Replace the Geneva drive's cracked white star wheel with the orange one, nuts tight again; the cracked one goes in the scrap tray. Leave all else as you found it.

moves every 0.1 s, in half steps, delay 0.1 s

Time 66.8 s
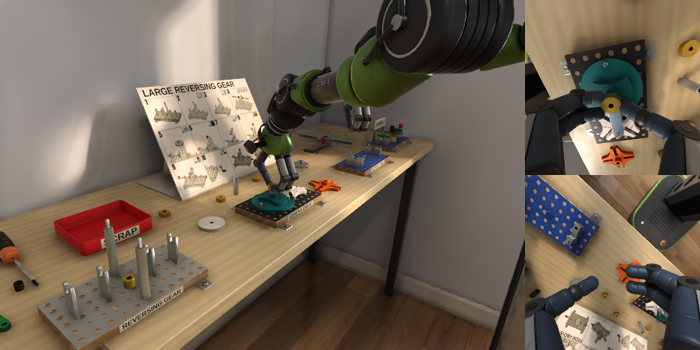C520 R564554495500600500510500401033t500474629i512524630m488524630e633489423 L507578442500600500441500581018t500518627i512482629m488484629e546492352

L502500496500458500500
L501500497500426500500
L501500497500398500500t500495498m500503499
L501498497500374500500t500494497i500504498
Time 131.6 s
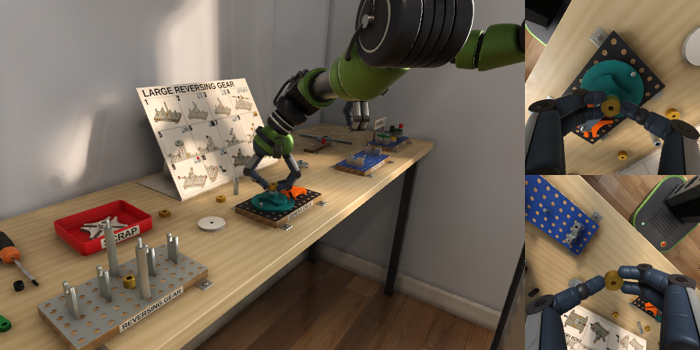C520 R564554494500600500511500401016t500483629i512515630m488517631e632489422 L507578441502600499403502524016t500517629i512484630m488484630e543492359

R502498499 L502498499504626502500
L502498499504600502500t500497499m500502499
L502498499504540502500t500499500i500501500m500501500
L502498499504474502500t500501500i500499500m500499500
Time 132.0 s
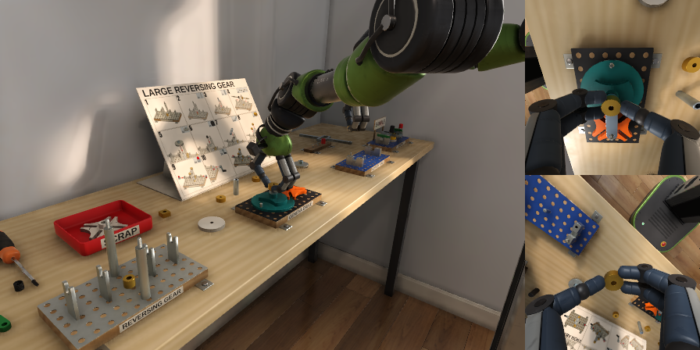C520 R564554494500600500511500401016t500483629i512515630m488517631e632489422 L507578442501600499433501574017t500518629i512484631m488484631e545492352

L503498498501422502500t500502500i500498500m500498500
L502500499500386500500t500503500i500496500m500496500
L499498498500364500500t500503500i500495500m500495500
L499498498499350503500t500506499i500493500m500493500
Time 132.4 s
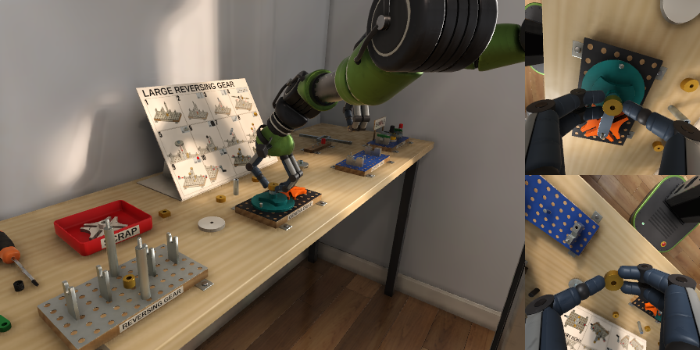C520 R564554494500600500511500401016t500483629i512515630m488517631e632489422 L507578441502600499408502539023t500521630i512482631m488481631e544492355

L500496500499344503500
L500496500499342503500t500503500
L502496499498342501500
L501498497497342499500
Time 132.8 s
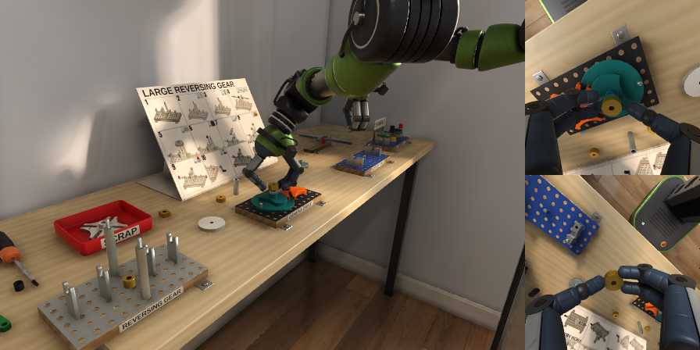C520 R564554495500600500511500401016t500483629i512515630m488517631e632489422 L507578441500600501417501444034t500526629i512476631m488475631e540489373

L502498496497342499500
L501498497497342499500
L502496499499344498500
L502496499499344498500
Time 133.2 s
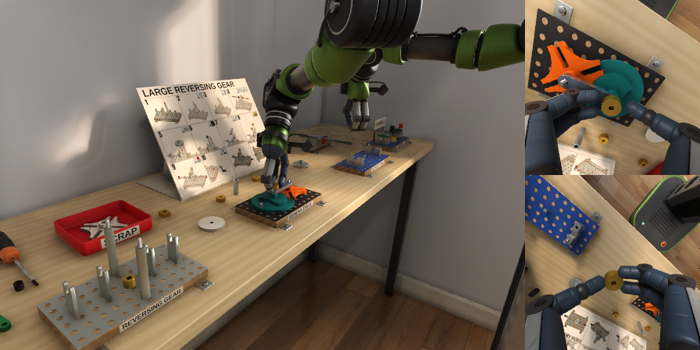C520 R564554495500600500511500401016t500483629i512515630m488517631e632489422 L507578441500600501492501400034t500526629i512476631m488475631e534485384

L502496499499344498500
L501498497499342498500
L501498497499342498500
L502498496499342498500
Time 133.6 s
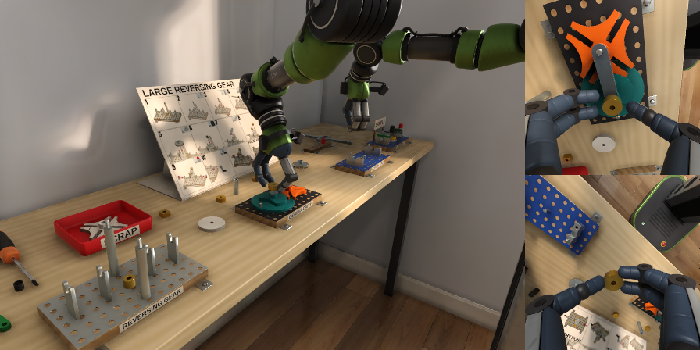C520 R564554495500600500511500401016t500483629i512515630m488517631e632489422 L507578441499600500573501432034t500526629i512475631m488475631e529485383

L502498499499344498500
L503498498501344497500
L502498499502342499500
L503498498502342499500
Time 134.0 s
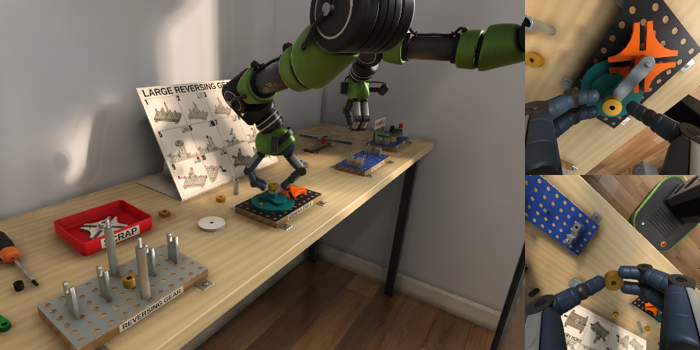C520 R564554494500600500511500401016t500483629i512515630m488517631e632489422 L507578442500600500600500503034t500526629i512475631m488475631e530487375

L502498499500342500500
L502500499500344500500
L499500498501346502500t500496500i500504500m500504500
L500498500501360502500t500488500i500512500m500512500
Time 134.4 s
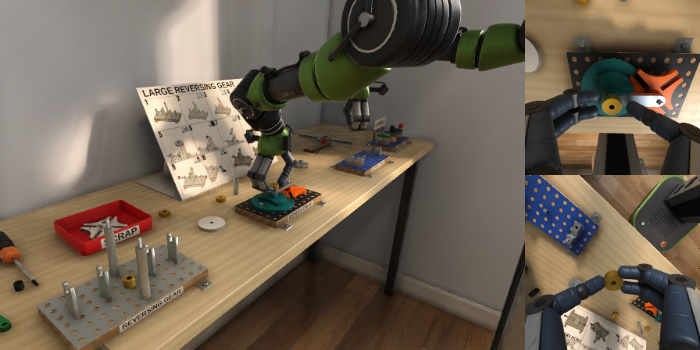C520 R564554494500600500511500401016t500483629i512515630m488517631e632489422 L507578441501600498550501586032t500525629i512476631m488476631e540492358

L500498500502376503500t500488500i500512500m500512500
L500498500502394503500t500498499i500502499m500502499
L502500499504428502500t500499497i500499498m500499498
Lt500497496i500500498m500500498
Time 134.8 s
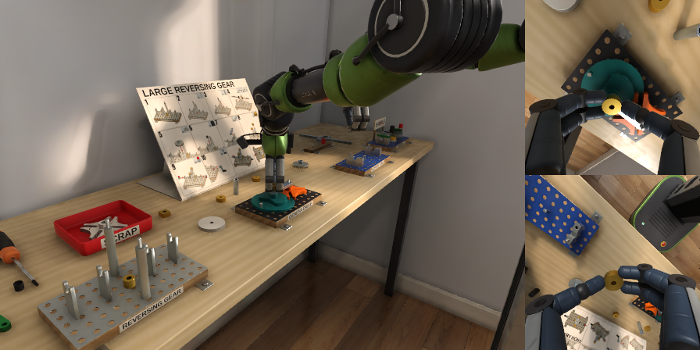C520 R564554495500600500511500401016t500483629i512515630m488517631e632489422 L507578442501600499489501599019t500519629i512483630m488483630e545492352

Rt500503500 L502498499503486501500
Lt500496498i500503499m500503499
Lt500496499
hold
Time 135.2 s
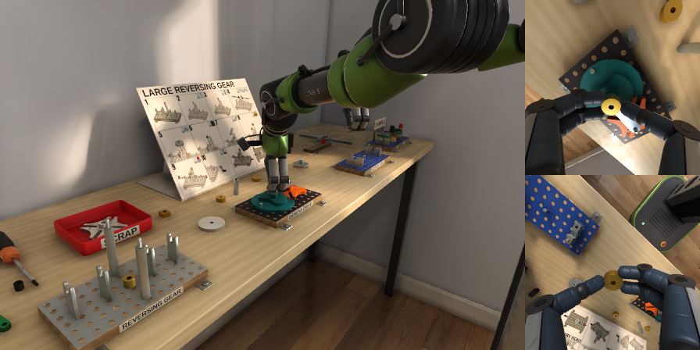C520 R564554494500600500511500401017t500482630i512515630m488516631e632489422 L507578442501600500482500598018t500518628i512483630m488483629e545492351

Li500503499
Li500504499m500503499
Rt500505497
L500498496
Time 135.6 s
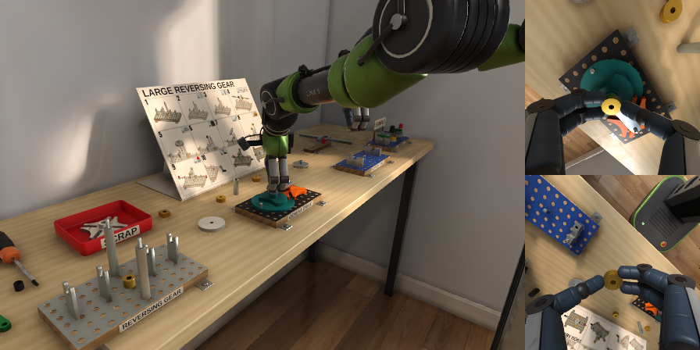C520 R564554494500600500511500401017t500482630i512515630m488516631e632489422 L507578442500600500483500598018t500518628i512483630m488483630e545492351

hold
hold
hold
L501498495500534500500t500493497i500505498m500504498
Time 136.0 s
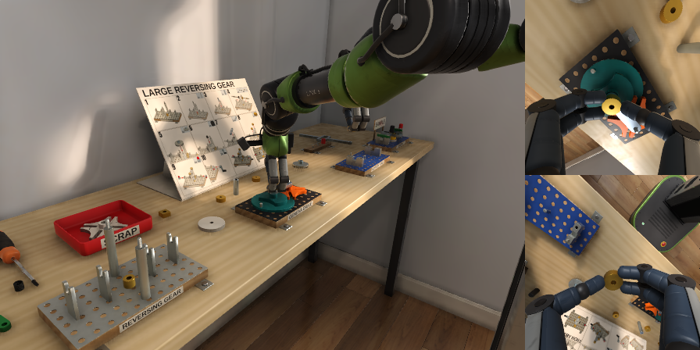C520 R564554495500600500511500401016t500482629i512515630m488516631e632489422 L507578442500600500483500598018t500518629i512484630m488484630e545492351

L502498496500566500500m500505498
L502498496500596500500t500492496i500506497
L502498496500620500500
L502498496502638499500
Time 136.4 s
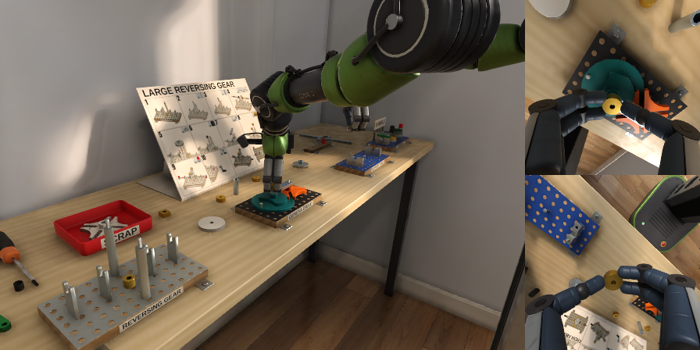C520 R564554495500600500511500401016t500482629i512515630m488516631e632489422 L507578441500600499526501596017t500518629i512484630m488485630e543492355

L502498496503652498500
L502498496502658496500
L502498496501660497500
L502498496501658497500
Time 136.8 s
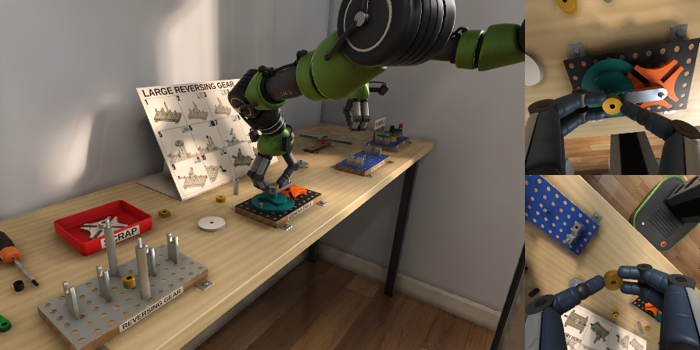C520 R564554494500600500511500401016t500482629i512515630m488516631e632489422 L507578441499600500591501541017t500518629i512484630m488485629e535490366

L502498496501658497500
L502498496499656498500
L502498496499658498500
L502498496499656498500
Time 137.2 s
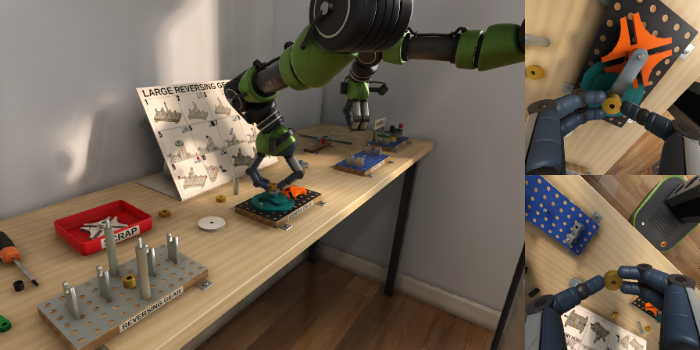C520 R564554495500600500511500401016t500482629i512515630m488516631e632489422 L507578441499600501594501465017t500517628i512483630m488484630e530487376

L501498497499656498500
L501498497497656499500
L501498497497658499500
L501498497498658501500
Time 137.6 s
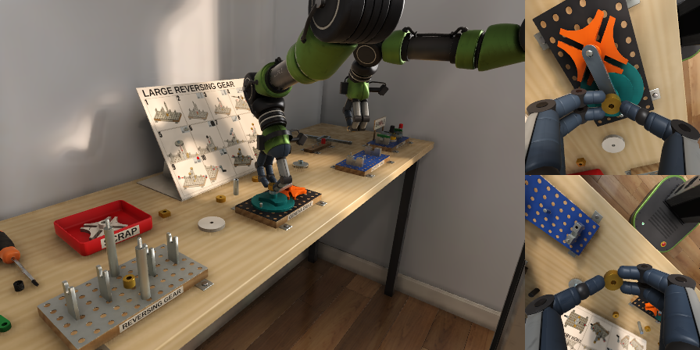C520 R564554495500600500511500401016t500482629i512515630m488516631e632489422 L507578441500600501520501402017t500517628i512483630m488484630e532484385

L502498496500658500500
L502498496500658500500
L502498496500658500500
L502498496501658502500
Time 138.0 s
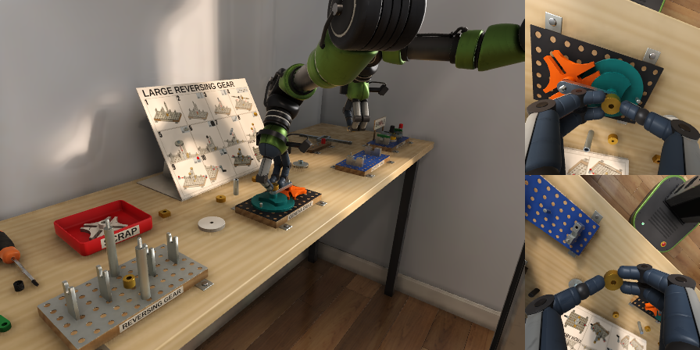C520 R564554495500600500511500401016t500482629i512515630m488516631e632489422 L507578441501600500436501423017t500517628i512483630m488484630e538488378

L502498496501658502500
L502498496503658501500t500494497i500507496
L502500496503658501500
L502498496503656501500
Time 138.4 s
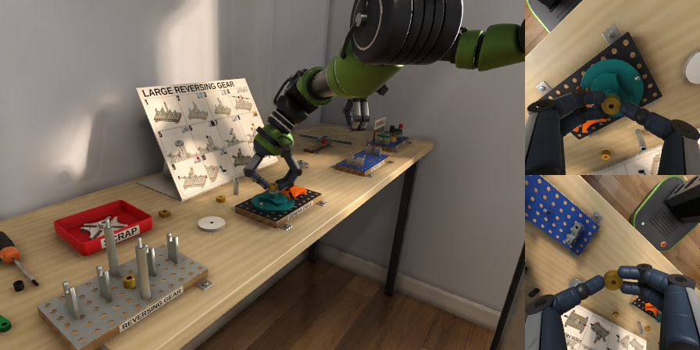C520 R564554495500600500511500401016t500482629i512515630m488516631e632489422 L507578442502600499400501490017t500517629i512483630m488484630e541490367

L502498496504642502500
L502498496505626501500
L502498496505602501500t500495498i500505498m500504499
L500498496504540500500t500498499i500501499m500501499
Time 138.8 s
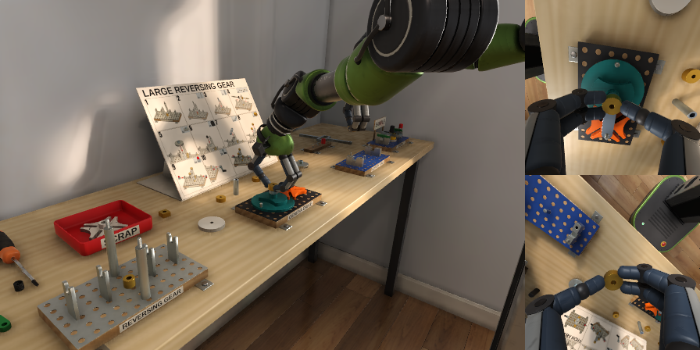C520 R564554495500600500511500401016t500482629i512515630m488516631e632489422 L507578442501600498424502564017t500518629i512484630m488485630e544492355

L500498496504474500500t500501500i500499500m500499500
L500498496503420501500t500502500i500497500m500497500
L500498496503384501500t500503499i500496500m500496500
L500496500503362501500t500503499i500495500m500495500
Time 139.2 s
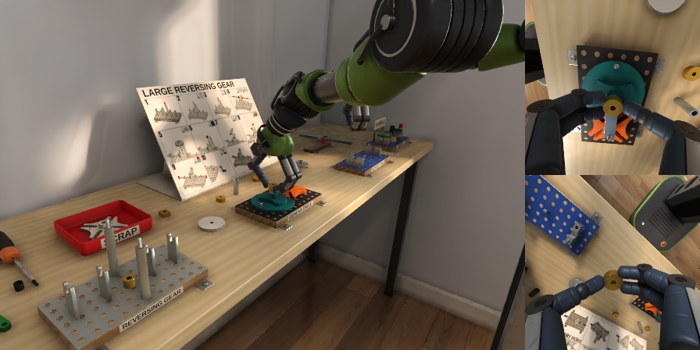C520 R564554494500600500511500401016t500482629i512515630m488516631e632489422 L507578441501600498412501548022t500521629i512482630m488482630e544492355

L500496500503348501500t500505500i500494501m500494501
L501496502501344502500i500495501m500495501
L500498500499342503500
L503496501498342501500i500498500m500498500
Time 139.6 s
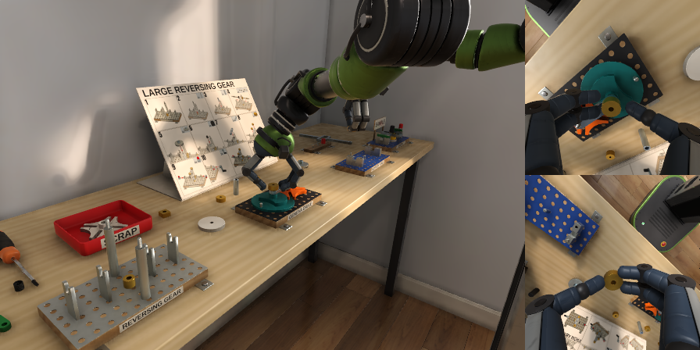C520 R564554494500600500511500401016t500482629i512515630m488516631e632489422 L507578441501600501403501474032t500525629i512477631m488477630e542491365

L502496499498342501500
L502496499499342498500m500499500
L501498497499342498500
L501498497499342498500
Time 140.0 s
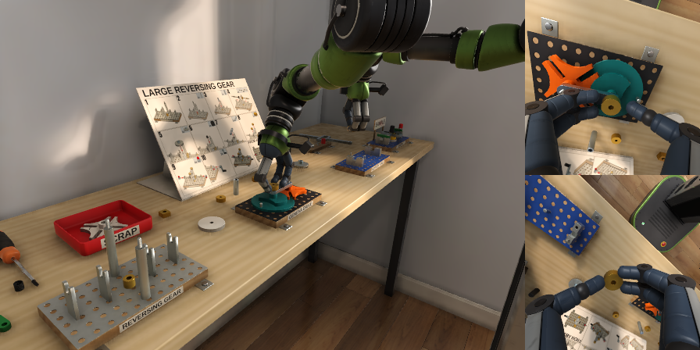C520 R564554495500600500511500401016t500482629i512515630m488516631e632489422 L507578441500600501460501408034t500526629i512475631m488476631e537487379

L503498498499344498500
L503496498499344498500
L503496498499344498500
L501498497499342498500
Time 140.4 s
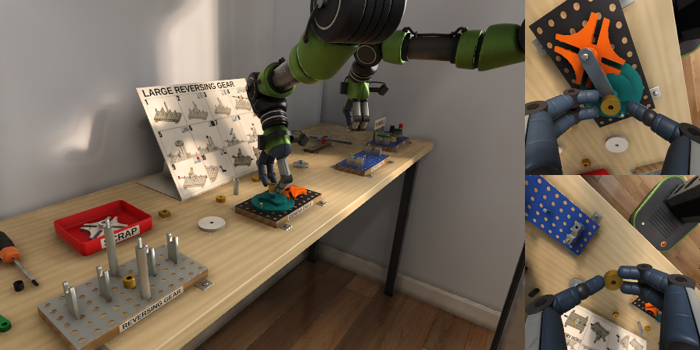C520 R564554495500600500511500401016t500482629i512515630m488516631e632489422 L507578441499600501556501417034t500526629i512475631m488475631e530484384

L501498497499342498500
L501498497501342497500
L502498499501344497500
L502498499502344499500
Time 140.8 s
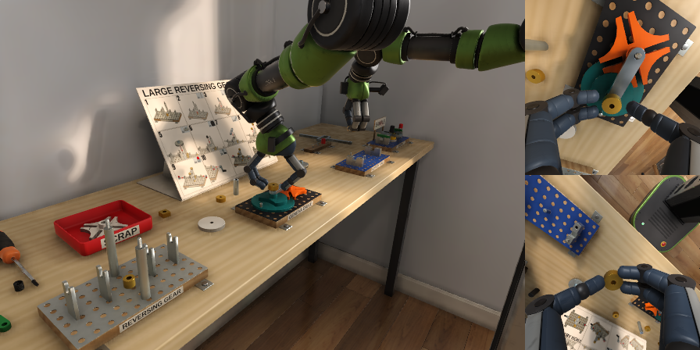C520 R564554494500600500511500401016t500482629i512515630m488516631e632489422 L507578441499600500600501492034t500526629i512475631m488475631e531488375

Ri500498499m500495497 L502498499500344500500
L502498499500342500500
L502498499502342499500
L502500499503344501500t500496500i500504500m500504500
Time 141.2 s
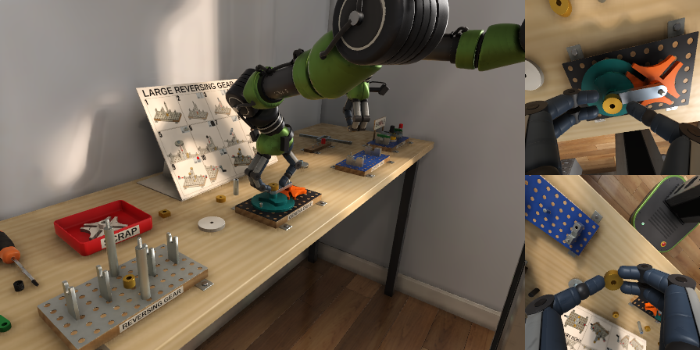C520 R564554494500600500511500401016t500482629i512515630m488516631e632489422 L507578441500600499568501573034t500526629i512475631m488475631e538491361

L502498499503360501500t500489500i500512500m500512500
L502498499502376503500t500488500i500512500m500512500
L500498500502396503500t500499500i500501500m500501500
L500500500502428503500t500499498i500498499m500498499
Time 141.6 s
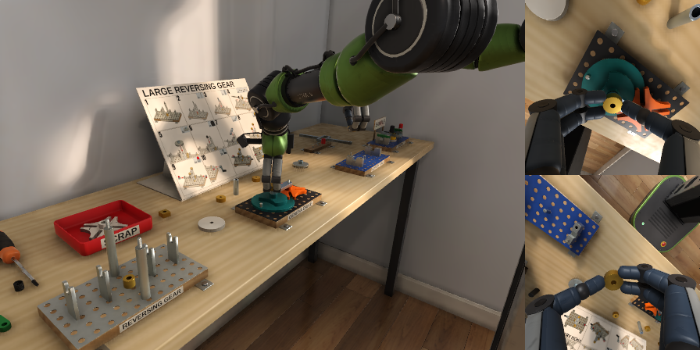C520 R564554494500600500511500401016t500482629i512515630m488516631e632489422 L507577441501600499500501600018t500519630i512484631m488485631e544492352

L499500498t500496495i500501497m500500497
L501500497501486502500t500493495i500504497m500503497
hold
Lt500494498i500505499m500504499
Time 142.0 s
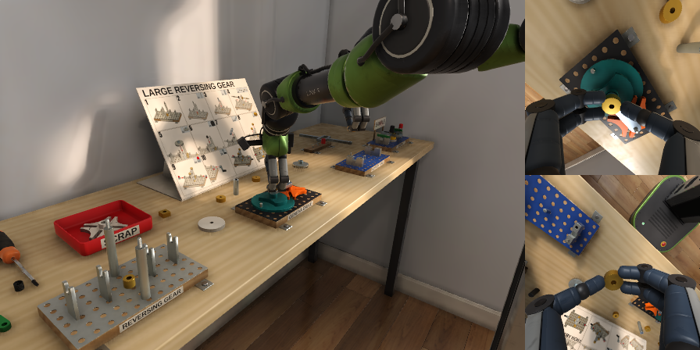C520 R564554495500600500511500401016t500482629i512515630m488516631e632489422 L507578442500600500482500598018t500518627i512483629m488484629e545492351

hold
hold
L502500496500534500500t500493498m500504499
L502500496500566500500t500493497
L502500496500596500500
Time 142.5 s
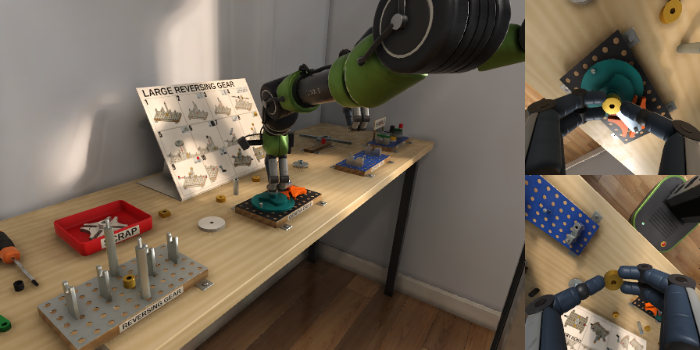C520 R564554494500600500511500401016t500482629i512515630m488516631e632489422 L507577442500600499490501600017t500518628i512484630m488484629e545492352

L502500496502620499500
L502500496502640499500
L502500496502654496500
L502500496502658496500
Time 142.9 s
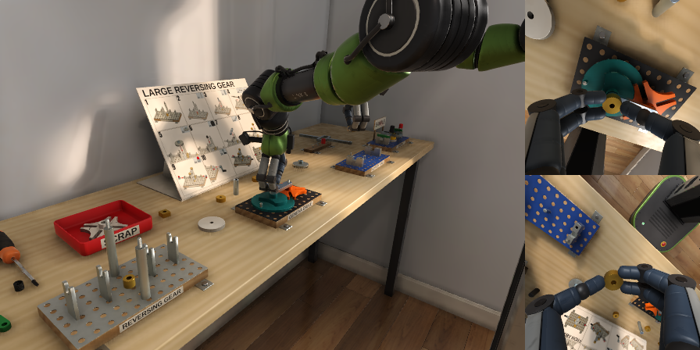C520 R564554495500600500511500401016t500482629i512515630m488516631e632489422 L507578441499600499555501584017t500518628i512484630m488485629e540491360

L502500496501660497500
L502500496501658497500
L502498496499658498500
L501498497499658498500
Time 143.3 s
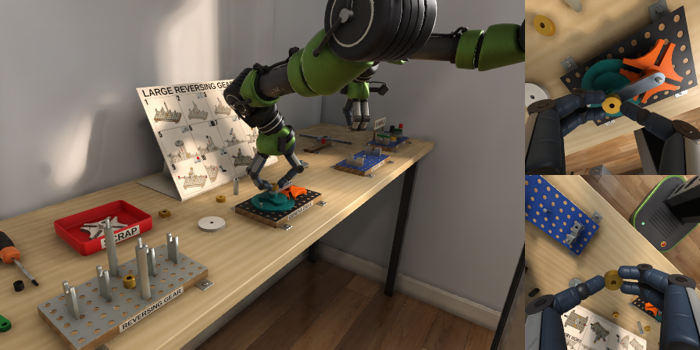C520 R564554494500600500511500401016t500482629i512515630m488516631e632489422 L507578441499600500600501510017t500518628i512483630m488484629e532488373

L501498497499658498500
L501498497499658498500
L501498497497658499500
L501498497497658499500
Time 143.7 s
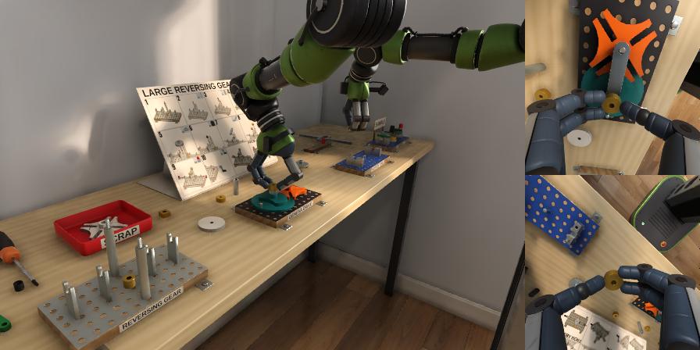C520 R564554494500600500511500401016t500482629i512515630m488516631e632489422 L507578441499600501569501428017t500517628i512483630m488484630e530485383

L501500497497658499500t500494498i500506497m500505498
L501500497497656499500
L501500497500658500500
L501500497500658500500
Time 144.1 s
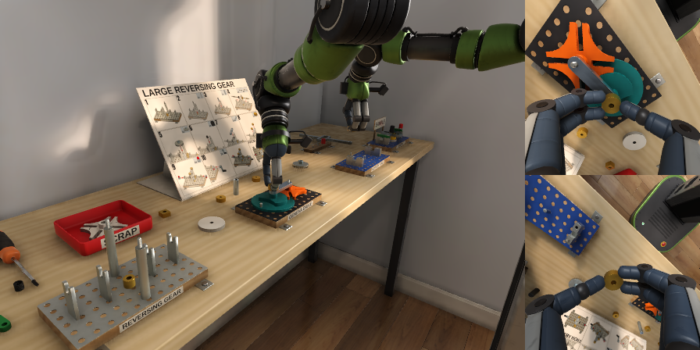C520 R564554495500600500511500401016t500482629i512515630m488516631e632489422 L507578441501600501487501401017t500517628i512483630m488484630e535486383

L501500497501658502500
L501500497501658502500
L501500497501658502500
L501500497501658502500
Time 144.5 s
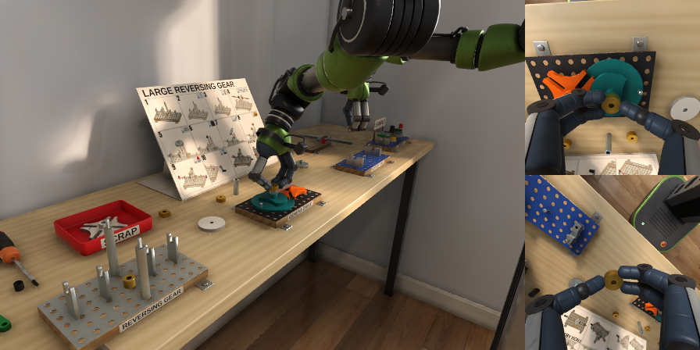C520 R564554495500600500511500401016t500482629i512515630m488516631e632489422 L507578441501600500421501439017t500517628i512483630m488484630e539489374

L502500496501658502500
L502500496503656501500
L502500496503642501500
L502500496504624500500
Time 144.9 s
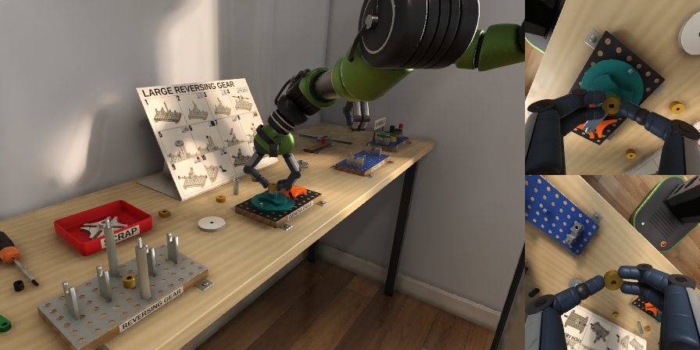C520 R564554495500600500511500401016t500482629i512515630m488516631e632489422 L507578441501600498406502534017t500517628i512484630m488484630e544492356

L502500496504600500500t500496498i500504498m500504498
L502500496504540500500t500498499i500501499m500501499
L501500497503474501500t500501500i500499500m500499500
L501500497503420501500t500502500i500497500m500497500
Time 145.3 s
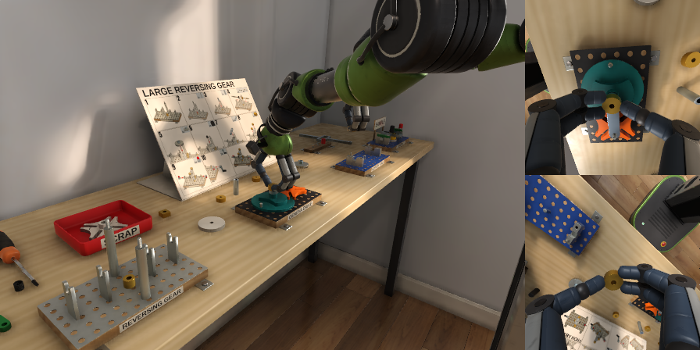C520 R564554495500600500511500401016t500482629i512515630m488516631e632489422 L507578442500600499434501575017t500518629i512484630m488484630e545492352

L501500497503384501500t500503500i500496500m500496500
L501498497503362501500t500503500i500495500m500495500
L500496500501348502500t500506500i500494500m500494500
L500496500501344502500t500505500
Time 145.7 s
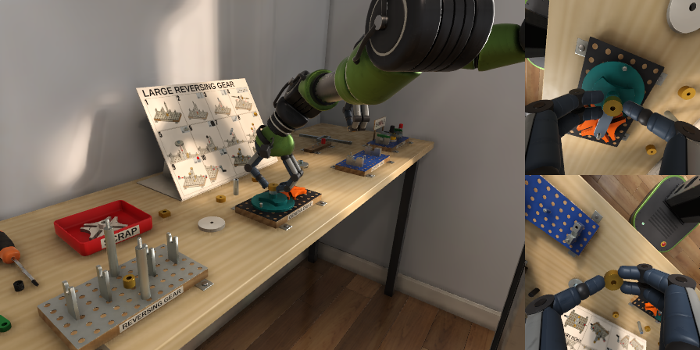C520 R564554494500600500511500401016t500482629i512515630m488516631e632489422 L507578441501600500402501519026t500522629i512480630m488480630e543491361

L500496500498342501500
L502498499498342501500t500501501i500498501m500498501
L502496499497342499500
L502496499497342499500
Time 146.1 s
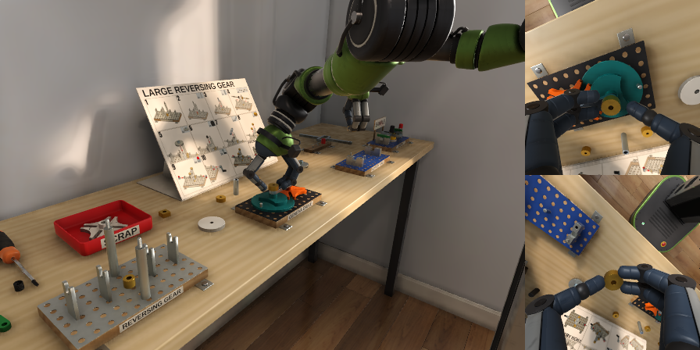C520 R564554495500600500511500401016t500482629i512515630m488516631e632489422 L507578441500600501424501435034t500526629i512476630m488476630e539488376

L502496499499342498500
L502498499499342498500
L502498496499344498500
L502498496499344498500
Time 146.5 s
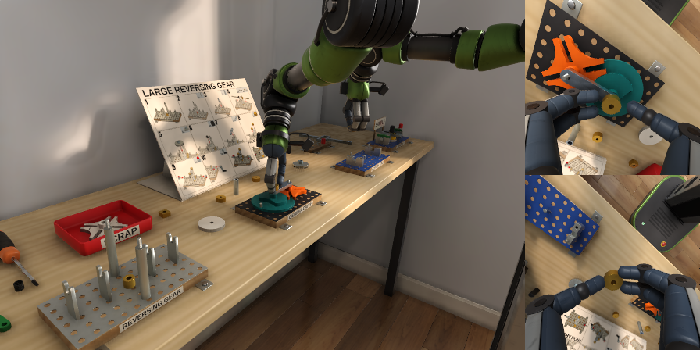C520 R564554495500600500511500401016t500482629i512515630m488516631e632489422 L507578441500600501504501400034t500526630i512475631m488475631e532484385

L501496497499344498500
L502498499499342498500
L502498499499342498500
L502498499499342498500
